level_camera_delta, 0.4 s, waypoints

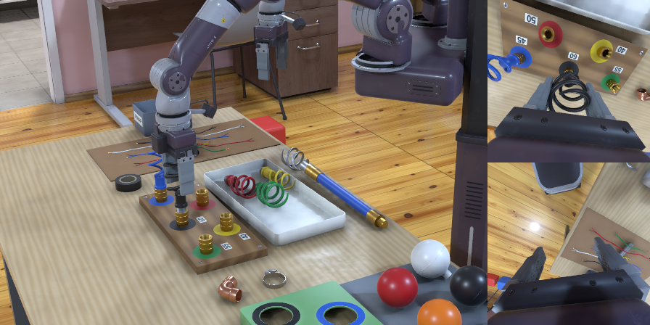R 51 625 2048, 0 100 0, -47 0 -88, 94. L -160 689 1500, 0 100 0, 51 0 -86, 60. Camera 803, -2 40 92, 100 4 0

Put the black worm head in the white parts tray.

R500500500 L502500500499386500494
